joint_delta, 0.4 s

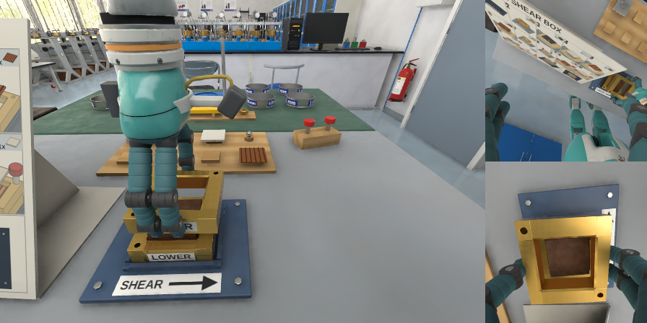R joints 95 41 -90 105 89 -73 -71, 401 -48 84, 0 0 -100, -90 43 0, 83, tips 0 -50 145, 12 50 147, -12 50 147. L joints 114 56 -67 70 -74 114 -46, 505 206 426, 0 0 -100, 0 -100 0, 126, tips 0 75 145, 12 -74 147, -12 -74 147. Torso joints 482. Base. Head -25 33. Camera 190 -37 257, 76 -35 -54, -42 -91 0

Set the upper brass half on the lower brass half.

R496481501485497499483485t500538492i500470496m500469496 L497500499501500499500500 B500500500
